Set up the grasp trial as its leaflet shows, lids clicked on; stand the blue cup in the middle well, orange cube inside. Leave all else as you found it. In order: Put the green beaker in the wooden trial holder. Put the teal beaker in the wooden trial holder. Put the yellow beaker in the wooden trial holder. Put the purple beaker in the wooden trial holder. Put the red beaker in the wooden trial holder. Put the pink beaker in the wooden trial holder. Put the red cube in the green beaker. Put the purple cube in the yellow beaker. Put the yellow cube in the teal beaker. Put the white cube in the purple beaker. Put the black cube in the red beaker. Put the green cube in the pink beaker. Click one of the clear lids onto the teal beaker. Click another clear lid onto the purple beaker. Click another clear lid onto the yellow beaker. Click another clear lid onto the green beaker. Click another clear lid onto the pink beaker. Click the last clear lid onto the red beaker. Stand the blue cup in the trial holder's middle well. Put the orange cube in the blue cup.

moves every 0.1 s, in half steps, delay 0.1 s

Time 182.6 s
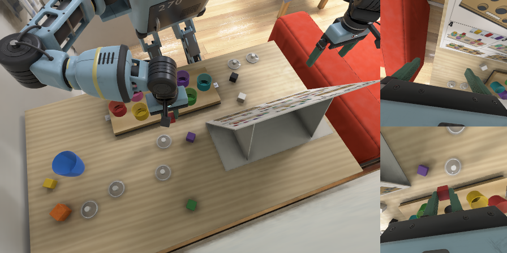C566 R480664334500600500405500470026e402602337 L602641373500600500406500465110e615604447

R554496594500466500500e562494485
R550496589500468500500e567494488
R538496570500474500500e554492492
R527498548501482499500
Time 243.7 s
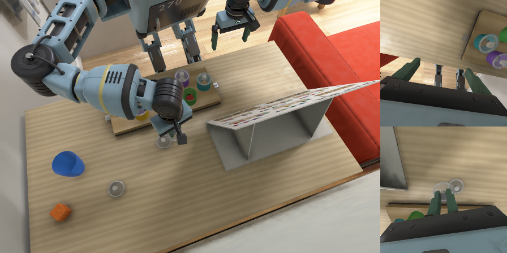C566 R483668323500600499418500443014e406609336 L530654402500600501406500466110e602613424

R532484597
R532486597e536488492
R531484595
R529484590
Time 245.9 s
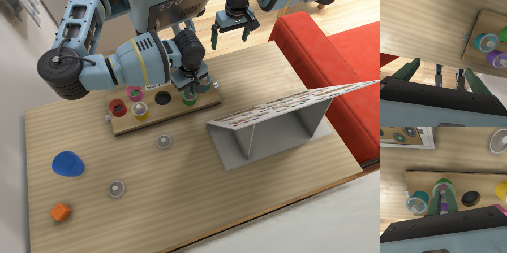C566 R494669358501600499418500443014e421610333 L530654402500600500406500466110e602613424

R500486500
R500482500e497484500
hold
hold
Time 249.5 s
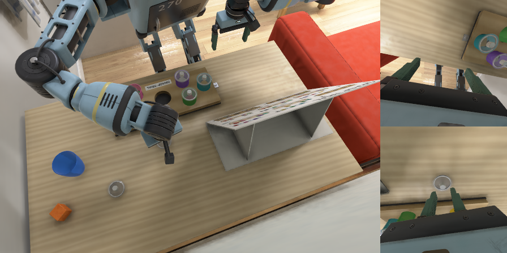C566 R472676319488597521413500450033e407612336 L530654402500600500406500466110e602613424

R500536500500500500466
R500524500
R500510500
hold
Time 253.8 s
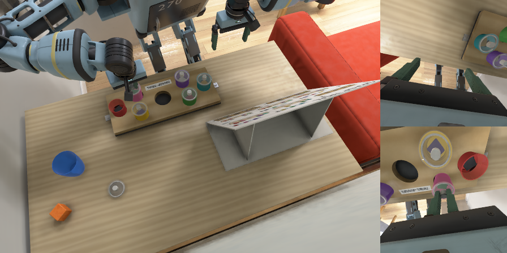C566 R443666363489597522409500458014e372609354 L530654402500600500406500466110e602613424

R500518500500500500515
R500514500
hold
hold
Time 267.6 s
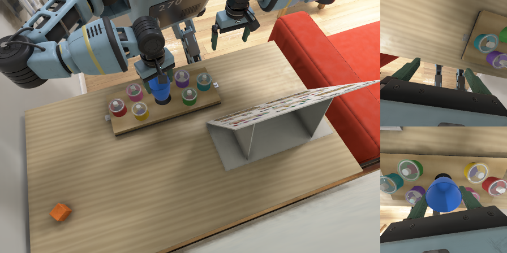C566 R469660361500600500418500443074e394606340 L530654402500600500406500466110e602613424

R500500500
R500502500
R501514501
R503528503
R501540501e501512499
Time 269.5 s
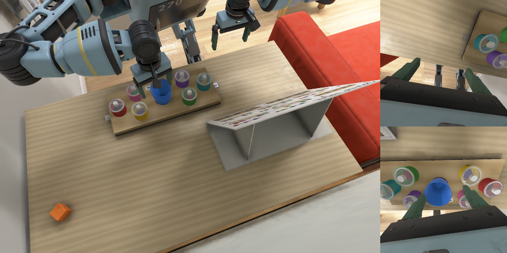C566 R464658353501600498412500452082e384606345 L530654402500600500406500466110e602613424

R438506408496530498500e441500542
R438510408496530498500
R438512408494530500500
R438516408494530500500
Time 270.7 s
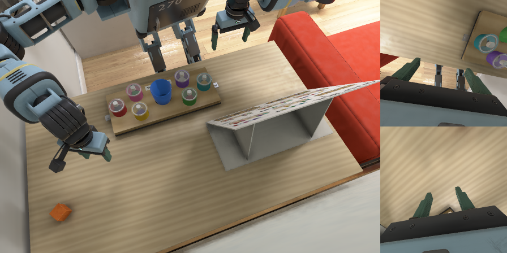C566 R423665295498599489401500515056e369609356 L530654402500600500406500466110e602613424

R438512406494530502500
R439514407494530502500
R438514408494530502500
R440514411494528502500
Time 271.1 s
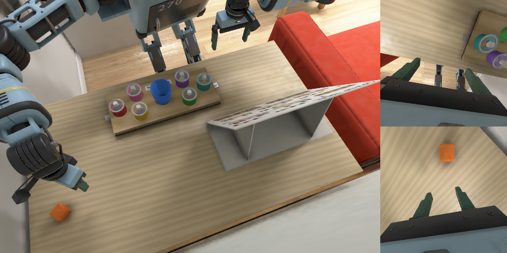C566 R409668276495599487407500537056e376609351 L530654402500600500406500466110e602613424

R453510426494522502500
R469508450496516504500
R486502472497508503500
hold
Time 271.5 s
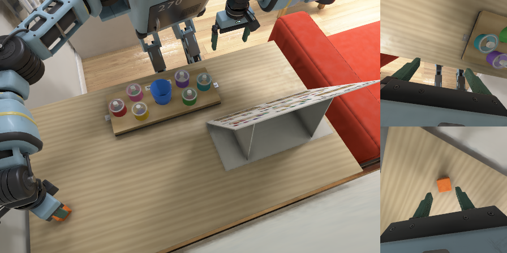C566 R398671260491599486415500553056e386611344 L530654402500600500406500466110e602613424

hold
hold
R497516500
R492532499
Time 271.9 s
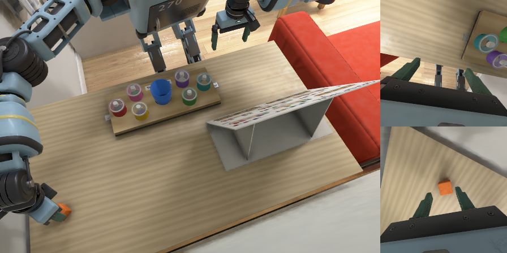C566 R398670259490598485415500553056e388611343 L530654402500600500406500466110e602613424

R494540500
R499536499499500499460
R500522500499500499460
R500508500500500500460
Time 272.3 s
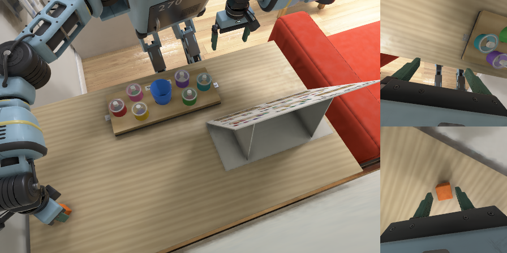C566 R397678259491598485415500553048e388614343 L530654402500600500406500466110e602613424

R500502500500500500463
hold
R500500500
R501494501
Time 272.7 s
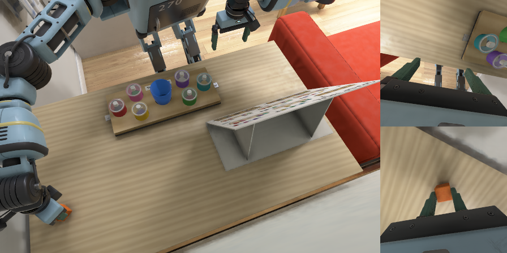C566 R397679259491598485415500553036e388614343 L530654402500600500406500466110e602613424

R505476509
R512460519
R530452543500502500500
R547454565501504501500
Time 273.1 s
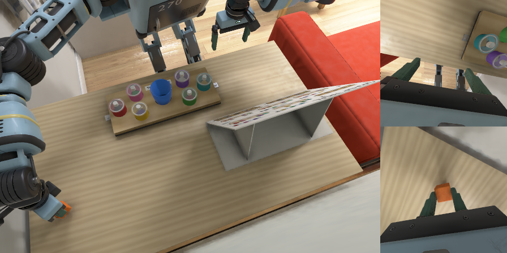C566 R399673262491598485416500554036e385612344 L530654402500600501406500466110e602613424

R556462579
R560470586501504499500
R561476590501504499500
R562480592501504499500
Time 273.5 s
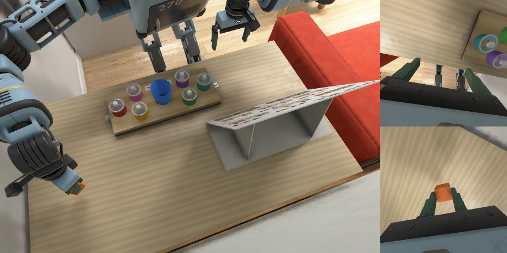C566 R413664282490598484417500556036e373609353 L530654402500600501406500466110e602613424

R564482590
R565484589503504500500
R564484590503504500500
R565482592501504499500
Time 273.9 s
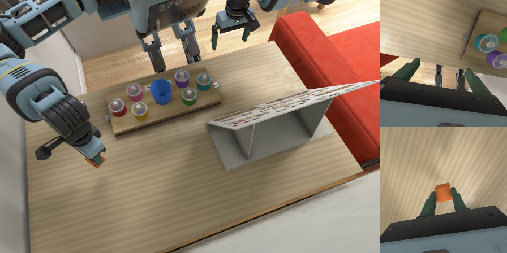C566 R425661299490598485419500558036e370608355 L530654402500600501406500466110e602613424

R564482590
R564484590503502500500e516490485
R564484590503504500500e522486480
R565482589
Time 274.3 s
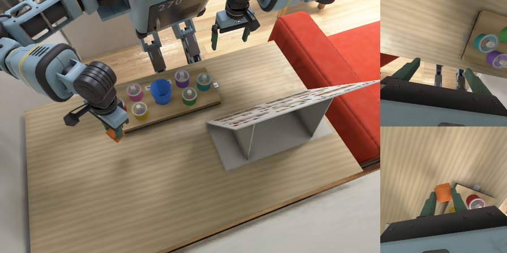C566 R440657321490598486420500560036e373606353 L530654402500600500406500466110e602613424

R564482590500504500500
R565482589500504500500
R565484589
R564486590503502500500e575484458
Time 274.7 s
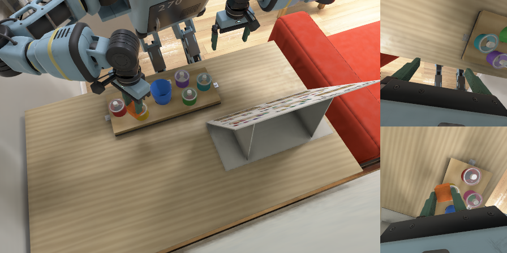C566 R452653337489598485421501562036e379606348 L530654402500600501406500466110e602613424

R565488592501504499500
R563494586
R550506568501502499500
R533516546501502501500
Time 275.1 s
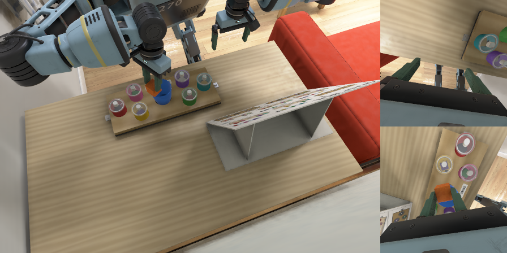C566 R466652356489598486423501563036e397603339 L530654402500600500406500466110e602613424

R516514524
hold
hold
hold
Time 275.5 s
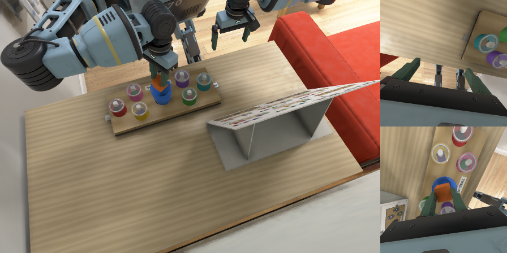C566 R469654361488598486423500564036e405604336 L530654402500600500406500466110e602613424

R500506500
R497514500
R497526500
R500536500
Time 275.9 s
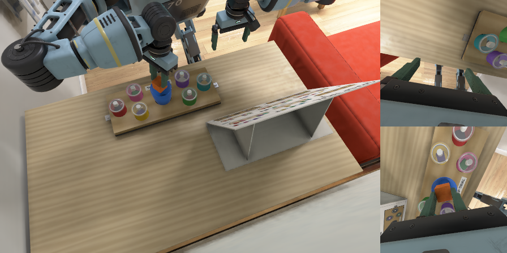C566 R468656361488598486423500564036e405604336 L530654402500600500406500466110e602613424

R500540500
R500542500e494516500
R500542500
R500538500
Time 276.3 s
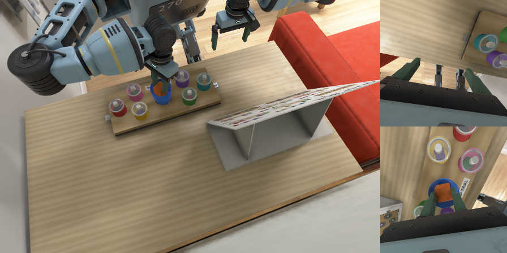C566 R469665361489598486423500564036e404609336 L530654402500600500406500466110e602613424

R500526500
R500512500500500497510
R500504500501500499507
R500502500500500500500
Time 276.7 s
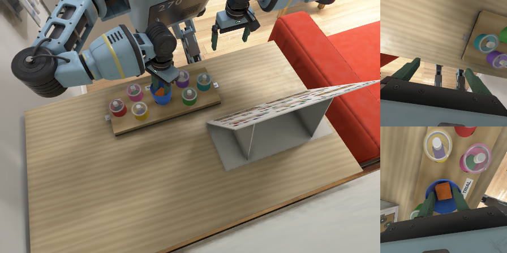C566 R468670361489599487423500564044e404612336 L530654402500600501406500466110e602613424

hold
hold
hold
R500478500
R500456500
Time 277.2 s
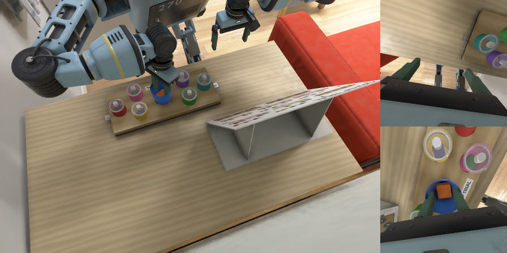C566 R468670361489598487423500564043e404611336 L530654402500600500406500466110e602613424

R499430499
R492412497
R479408489e472446511
R466420482500500500540
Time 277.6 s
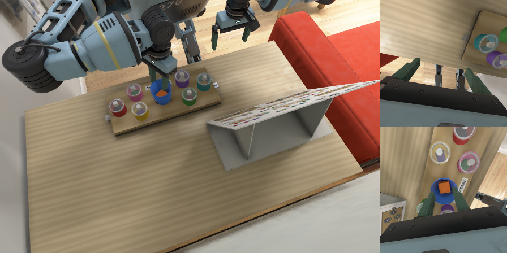C566 R468656360489598486423501564043e403605337 L530654402500600500406500466110e602613424

R462442478500502500540
R466464482501500501540
R481484490501500501540
R495496497500500500537
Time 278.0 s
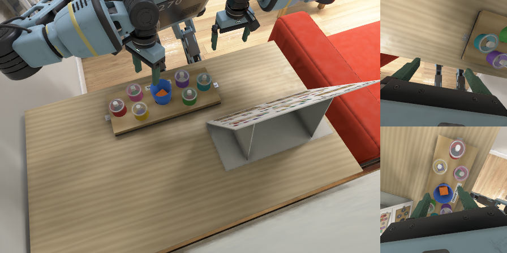C566 R460642356489599487423500564080e392598341 L530654402500600500406500466110e602613424

hold
hold
R500500500
hold
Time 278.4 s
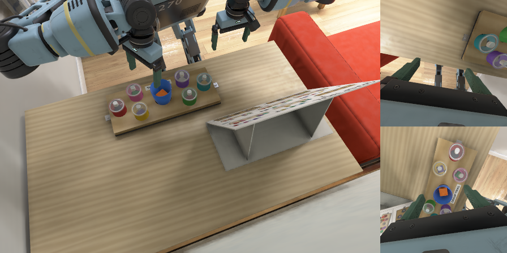C566 R460642356489599487423500564102e392598341 L530654402500600501406500466110e602613424

hold
hold
hold
hold
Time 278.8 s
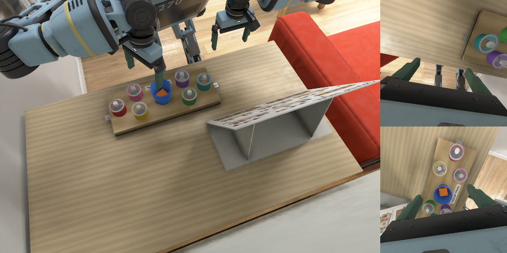C566 R460642356489599487423500564110e392598341 L530654402500600500406500466110e602613424

hold
hold
hold
hold
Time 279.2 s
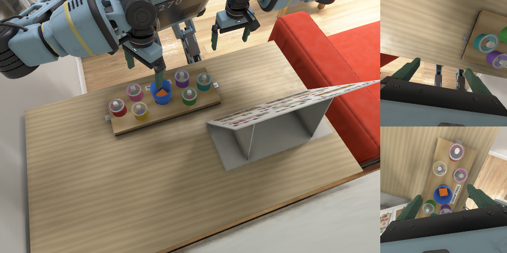C566 R460642356489599487423500564110e392598341 L530654402500600500406500466110e602613424

done
